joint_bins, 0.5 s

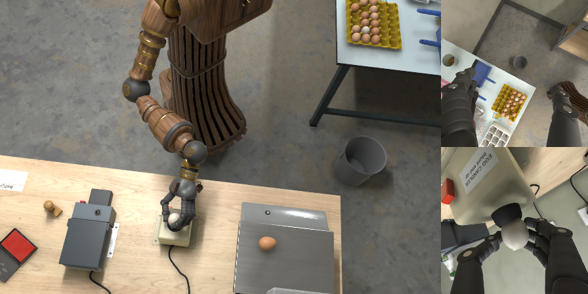R joints 4 33 101 -21 -72 -1, 575 -584 1011, 49 -73 -47, 86 35 36, 33, tips 0 -25 144, 23 25 147, 0 25 147, -23 21 145. L joints 27 98 74 -78 94 -124, 454 698 1381, 43 -7 -90, -32 -95 -8, 126, tips 0 76 145, 23 -74 147, 0 -74 147, -23 -74 147. Torso joints 859. Camera 897 -723 2321, -31 29 -91, 59 80 6

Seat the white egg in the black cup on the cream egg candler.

128 128 128 128 128 128 84 128 119 130 128 136 129 128 137 129 128 132 128 127 128 128 129 128 128 255 128 128 128 128 128 128 128 128 128 128 128 128 128
